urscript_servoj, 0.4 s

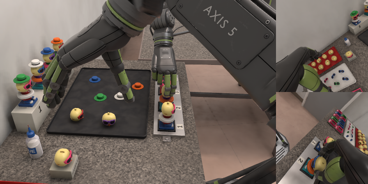R joints 95 45 -113 117 107 -39 -37, 357 -69 86, 0 0 -100, -11 99 0, 35, tips 15 21 124, 24 71 125, 7 71 125, -10 43 56, -22 42 50. L joints 88 64 -61 108 72 -89 40, 499 308 301, 0 0 -100, -100 0 0, 96, tips 15 12 123, 21 -106 124, 4 -106 125, -13 -107 122, -28 -104 102. Torso joints 406. Base. Camera 398 653 530, 7 -84 -54, -100 -8 0
servoj([1.6626, 0.7855, -1.9713, 2.0479, 1.8605, -0.6729, -0.6492]) # right
rq_move(161) # right
set_thumb([0.015, 0.021, 0.124]) # right
set_index([0.024, 0.071, 0.125]) # right
set_middle([0.007, 0.071, 0.125]) # right
set_ring([-0.010, 0.043, 0.056]) # right
set_little([-0.022, 0.042, 0.050]) # right
servoj([1.5278, 1.1150, -1.0602, 1.8878, 1.2625, -1.5448, 0.7010]) # left
rq_move(0) # left
set_thumb([0.015, 0.012, 0.123]) # left
set_index([0.021, -0.106, 0.124]) # left
set_middle([0.004, -0.106, 0.125]) # left
set_ring([-0.013, -0.107, 0.122]) # left
set_little([-0.028, -0.104, 0.102]) # left
set_torso([0.406])
set_base([0.000, 0.000, 0.0000])

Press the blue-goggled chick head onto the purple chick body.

servoj([1.6641, 0.7879, -1.9676, 2.0492, 1.8642, -0.6766, -0.6520]) # right
rq_move(200) # right
set_thumb([0.018, 0.051, 0.115]) # right
set_index([0.022, 0.057, 0.122]) # right
set_middle([0.006, 0.056, 0.120]) # right
set_little([-0.021, 0.041, 0.051]) # right
servoj([1.5280, 1.1167, -1.0596, 1.8901, 1.2630, -1.5450, 0.7019]) # left
set_base([0.000, 0.000, 0.0002])
